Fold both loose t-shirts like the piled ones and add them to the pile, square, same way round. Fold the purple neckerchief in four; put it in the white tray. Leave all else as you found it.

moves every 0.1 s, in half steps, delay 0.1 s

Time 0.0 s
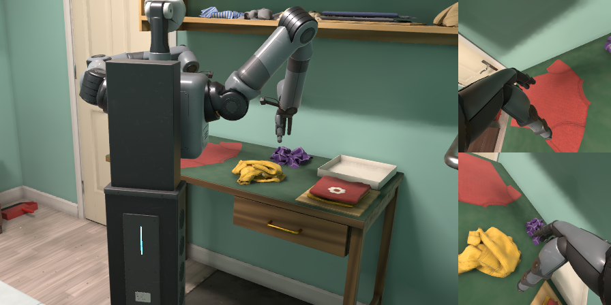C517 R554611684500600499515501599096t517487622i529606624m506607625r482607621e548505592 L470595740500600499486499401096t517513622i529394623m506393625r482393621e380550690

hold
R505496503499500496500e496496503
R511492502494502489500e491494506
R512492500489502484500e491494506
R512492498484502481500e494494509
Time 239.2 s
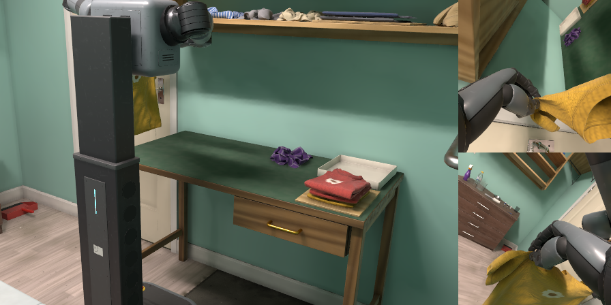C517 R370556792469591527431459560000t517544621i524557625m506556625r487550621e473518709 L405557845520593531402518509000t517456621i524442624m506443624r487448621e340489758

hold
hold
hold
hold
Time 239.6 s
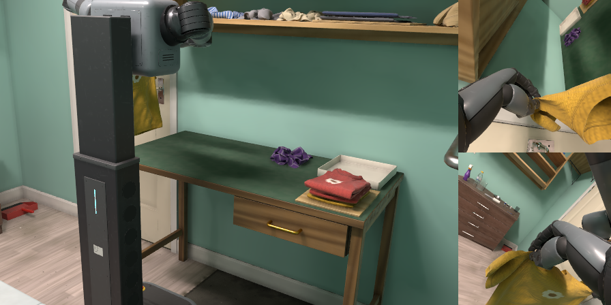C517 R370556792469591527431459560000t517544621i524557625m506556625r487550621e473518709 L405557845520593531402518509000t517456621i524442624m506443624r487448621e340490758

hold
hold
hold
hold
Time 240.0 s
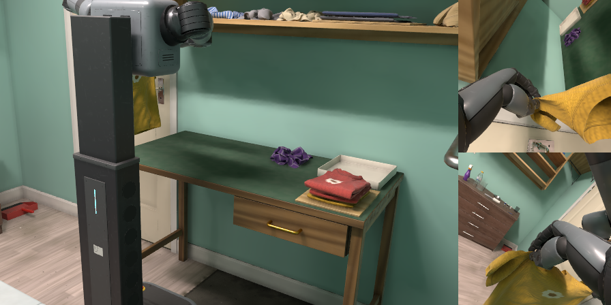C517 R370556792469591527431459560000t517544621i524557625m506556625r487550621e473518709 L405557845520593531402518509000t517456621i524442624m506443624r487448621e340489758

hold
hold
hold
hold
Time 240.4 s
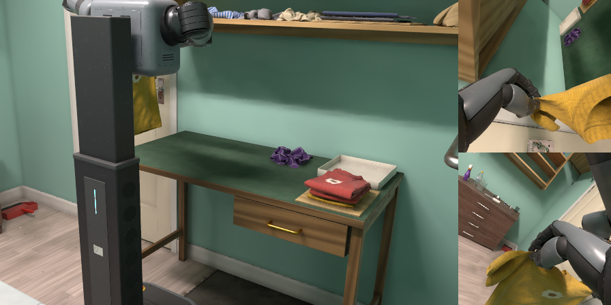C517 R370556792469591527431459560000t517544621i524557625m506556625r487550621e473518709 L405557845520593531402518509000t517456621i524442624m506443624r487448621e340489758

hold
hold
hold
hold
hold
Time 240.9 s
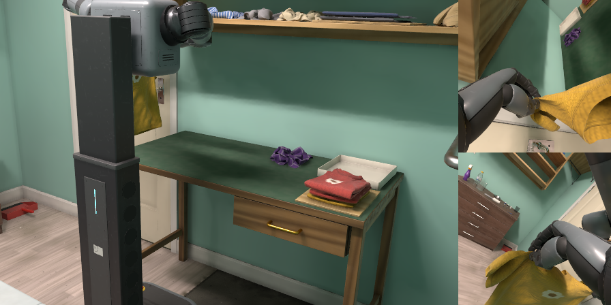C517 R370556792469591527431459560000t517544621i524557625m506556625r487550621e473518709 L405557845520593531402518509000t517456621i524442624m506443624r487448621e340489758

hold
hold
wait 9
R500500500
R500508500e500508500 L500508498e500510500
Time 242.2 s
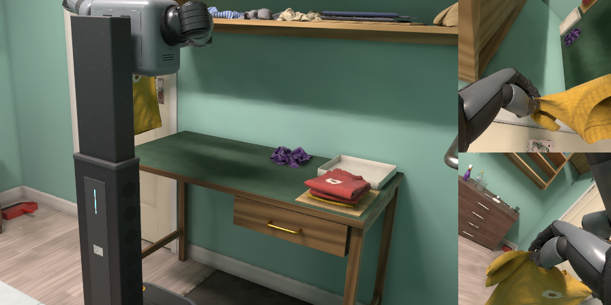C517 R370556792469591527431459560000t517544621i524557625m506556625r487550621e473518709 L405557845520593531402518509000t517456621i524442624m506443624r487448621e340489758

R500520498e500520500 L500520500e500522500
R500530498e500532500 L500530500e500532500
R500538500e500540500 L500538500e500538500
R500548500e500548500 L500548500e502544502
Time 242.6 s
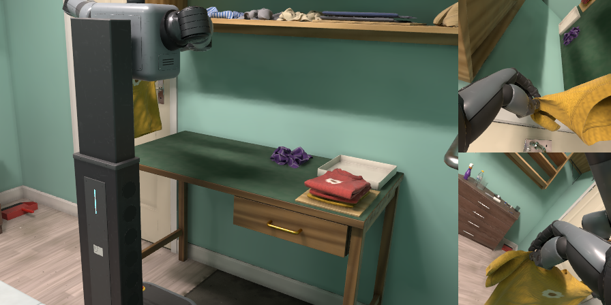C517 R370561792469591527431459560000t517544621i524557625m506556625r487550621e473521709 L405562845520593531402518509000t517456621i524442624m506443624r487448621e340493758

R500554498e498550498 L500554498e502548502
R500548498e500546498 L502548498e500544500
R500538498e500540500 L502538498e500540500
R500536498e500538500 L500534498e500540500
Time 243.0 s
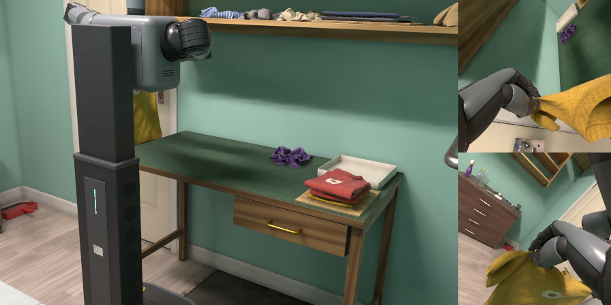C517 R370572792469591527431459560000t517544621i524557625m506556625r487550621e473532709 L405573845520593531402518509000t517456621i524442624m506443624r487448621e340503758

R500540498e500540500 L500538498e500542500
R500542500e500542500 L500542498e500542500
R500542500e500544500 L500544500e500544500
R500538498e500542500 L500540500e500542500
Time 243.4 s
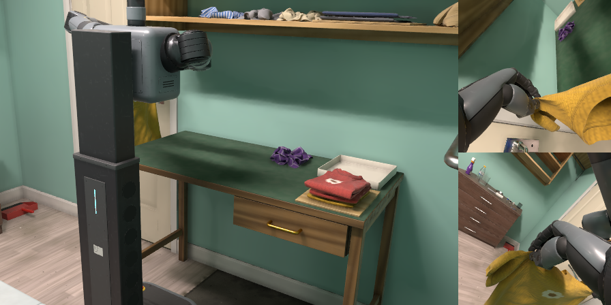C517 R370581792469591527431459560000t517544621i524557625m506556625r487550621e473541709 L405582845520593531402518509000t517456621i524442624m506443624r487448621e340512758

R500540498e500540500 L500538500e500540500
R500538498e500538500 L500536498e500538500
R500538498e500540500 L500538498e500540500
R500538498e500540500 L500538498e500540500
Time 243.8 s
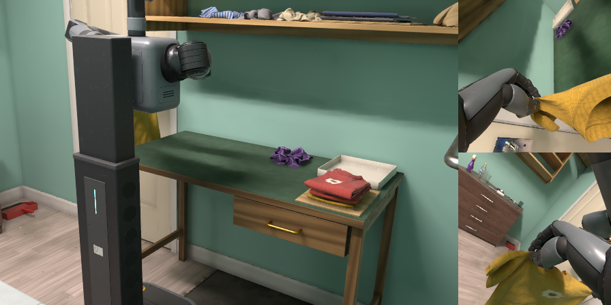C517 R370590792469591527431459560000t517544621i524557625m506556625r487550621e473549709 L405590845520593531402518509000t517456621i524442624m506443624r487448621e340521758

R500538500e500540500 L500538500e500540500
R500538500e500538500 L500538500e500540500
R500538498e500540500 L500538498e500540500
R500538498e500540500 L500538498e500540500
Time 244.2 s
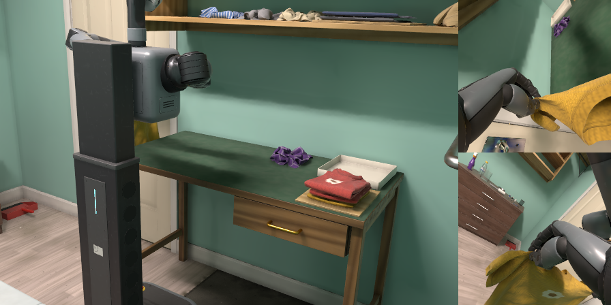C517 R370598792469591527431459560000t517544621i524557625m506556625r487550621e472558709 L405599845520593531402518509000t517456621i524442624m506443624r487448621e340529758

R500536498e500538500 L500536498e500540500
R500530500e502534502 L500530500e500538498
R500520500e502526502 L500520500e500528498
R500508498e502512500 L500508498
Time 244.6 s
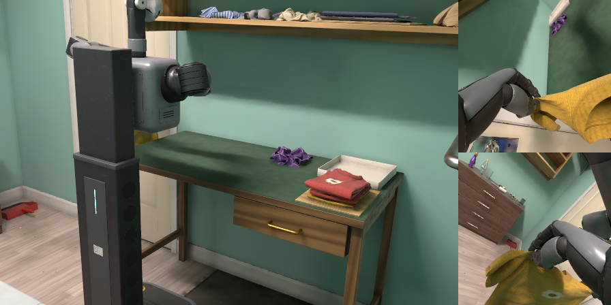C517 R370605792469591527431459560000t517544621i524557625m506556625r487550621e473566709 L405606845520593531402518509000t517456621i524442624m506443624r487448621e340538758

Re500502500
hold
hold
hold
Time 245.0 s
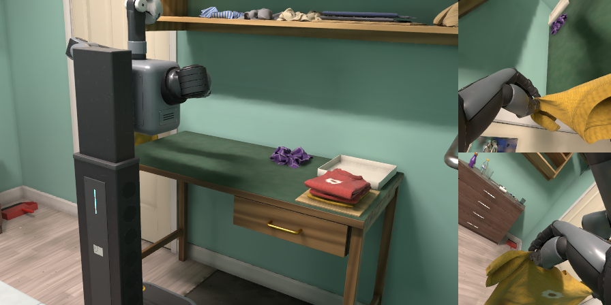C517 R370606792469591527431459560000t517544621i524557625m506556625r487550621e473567710 L405607845520593531402518509000t517456621i524442624m506443624r487448621e340539758

hold
L500500500
hold
hold
hold
R500500500
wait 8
R507514495e508498500 L507514496500502500500
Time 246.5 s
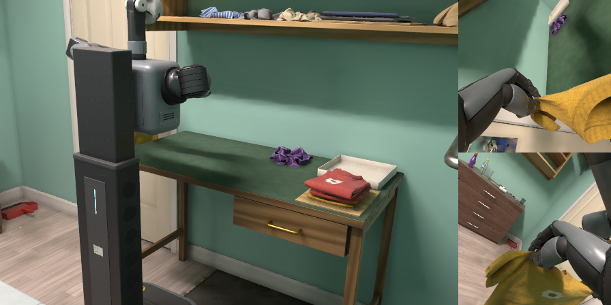C517 R370606792469591527431459560000t517544621i524557625m506556625r487550621e473567710 L405607845520593531402518509000t517456621i524442624m506443624r487448621e340539758

R515530491498502498500e515494501 L517528493498502502500
R521538492497502496500e516492501 L520536490496502503500e505520507
R518536490497500496500e516494499 L520534490
R518536490497500496500e512514498 L518534490498502502500
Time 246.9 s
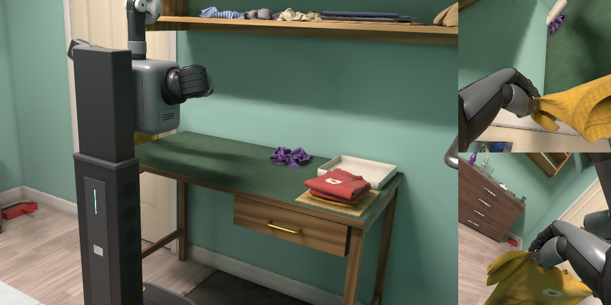C517 R372611790470592526431460561000t517544621i524557625m506556625r487550621e475567710 L407612844519594529402517510000t517456621i524442624m506443624r487448621e341542759

R516536489497500496500 L518532490498502502500
R518536490497500496500 L518534490498502502500e505522507
R520534490 L520532488498502502500
R520534490498500498500 L520532488496502503500
